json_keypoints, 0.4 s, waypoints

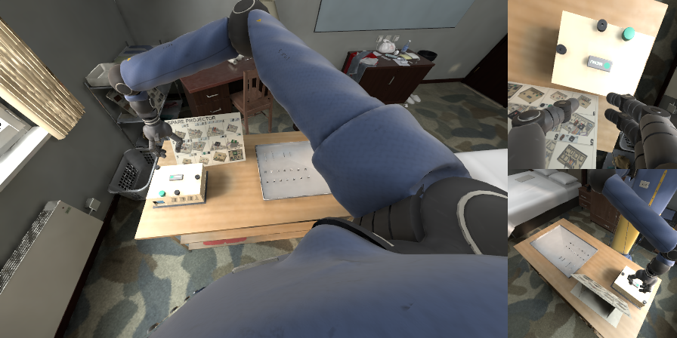R 829 91 1029, 1 0 -100, 15 99 0, 45, tips 0 -34 177, 15 33 178, -15 33 178. Base. Head -26 53. Camera 126 -36 1650, 54 -26 -80, -43 -90 0
{"arm": {"points": [828.4, 91.4, 1149.0, 824.6, 59.1, 1029.0, 834.2, 123.3, 1028.9], "thumb": [0.0, -34.2, 177.0], "index": [15.2, 33.2, 178.3], "middle": [-15.2, 33.1, 178.3]}, "base": [0.0, 0.0, 0.000], "head": [-0.446, 0.920]}

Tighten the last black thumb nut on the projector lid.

{"arm": {"points": [828.2, 84.7, 1150.8, 822.9, 52.6, 1030.8, 832.3, 116.7, 1030.8], "index": [15.2, 33.6, 178.3], "middle": [-15.2, 33.3, 178.2]}, "base": [0.1, 0.0, 0.000], "head": [-0.441, 0.919]}
